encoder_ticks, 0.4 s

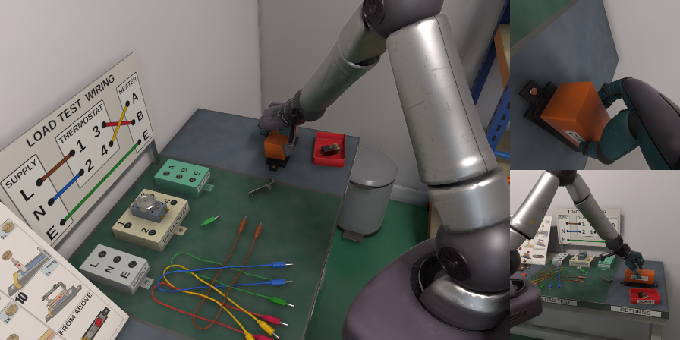R joints 7 41 -2 101 -19 -10 -32, 643 -102 55, 26 -49 -83, 85 52 -4, 48, tips 13 12 124, 24 75 125, 5 76 125, -10 43 56, -22 42 51. Torso joints 640. Camera -27 422 696, 62 -40 -67, -57 -82 -4
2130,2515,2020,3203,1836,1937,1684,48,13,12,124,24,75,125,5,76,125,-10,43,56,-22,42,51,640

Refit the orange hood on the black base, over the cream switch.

2129,2532,2019,3194,1835,1934,1684,33,19,66,103,21,48,116,5,50,114,-10,43,56,-21,41,52,640
